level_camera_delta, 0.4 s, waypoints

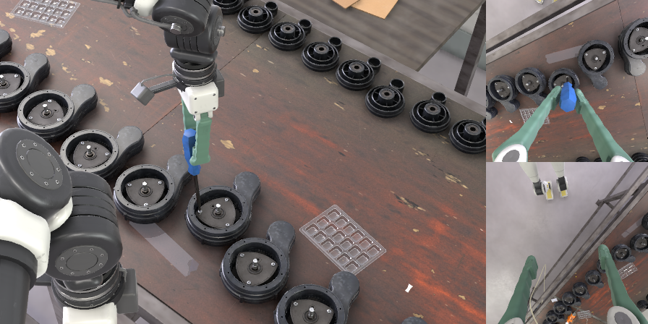R -129 836 417, 0 100 0, -12 0 99, 124. L -47 1047 906, 1 99 -12, -35 11 93, 23. Camera 1241, 2 77 64, 100 -3 0

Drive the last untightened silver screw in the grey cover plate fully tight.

R500500500 L500504500500500500477
